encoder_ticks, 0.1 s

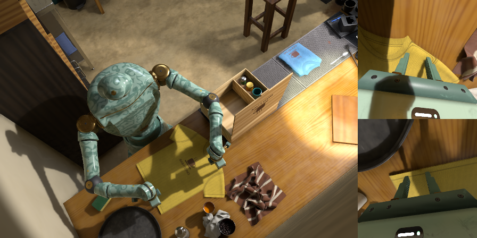R joints 86 33 -72 86 -145 119 107, 579 -185 30, 0 1 -100, -99 12 0, 41. L joints 89 28 -74 70 -143 115 84, 627 203 29, 1 0 -100, 99 -13 1, 41. Torso joints 220. Base. Camera 1051 -73 1650, -43 15 -89, 58 80 -15
3028,2422,1226,3024,397,3396,3263,41,3064,2369,1207,2842,419,3355,3003,41,220,0,0,2048

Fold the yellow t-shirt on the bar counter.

3021,2422,1226,3023,395,3391,3265,41,3058,2367,1207,2839,418,3348,3004,41,220,0,0,2048
